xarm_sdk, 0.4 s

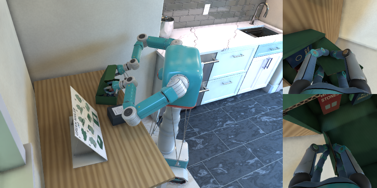R 546 -80 942, 88 21 -43, 30 45 84, 5, tips 0 -10 122, 7 0 123, 0 9 123, -9 0 123. L 525 120 940, 90 -5 -44, 28 83 48, 1, tips 0 10 119, 12 0 121, 0 -5 123, -6 0 123. Base. Camera 161 1305 1870, 7 -78 -62, -99 -14 7
right.set_servo_cartesian([545.6, -80.1, 941.6, 116.9, 19.5, 112.9])
right.set_gripper_position(32)
right.move_thumb(0.0, -9.7, 122.1)
right.move_index(6.9, 0.0, 123.2)
right.move_middle(0.0, 8.5, 122.7)
right.move_ring(-8.7, 0.0, 122.6)
left.set_servo_cartesian([524.7, 119.5, 940.4, 132.8, 49.6, 121.8])
left.set_gripper_position(9)
left.move_thumb(0.0, 9.5, 119.4)
left.move_index(12.0, 0.0, 121.4)
left.move_middle(0.0, -5.2, 123.5)
left.move_ring(-6.4, 0.0, 122.6)
base.move(0.0, 0.0, 0.0)

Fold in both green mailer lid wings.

right.set_servo_cartesian([535.1, -84.5, 922.2, 113.5, 29.2, 115.8])
right.set_gripper_position(0)
right.move_thumb(0.0, 1.2, 115.9)
right.move_index(-15.8, 2.0, 106.3)
right.move_middle(0.0, -13.7, 106.3)
right.move_ring(12.4, 2.0, 108.6)
left.set_servo_cartesian([513.1, 123.3, 920.1, 121.5, 47.1, 110.8])
left.set_gripper_position(0)
left.move_thumb(0.0, 4.1, 116.4)
left.move_index(-4.9, 0.0, 112.3)
left.move_middle(-1.0, 20.8, 103.5)
left.move_ring(15.3, 0.0, 106.8)
base.move(0.1, 0.0, 0.0)
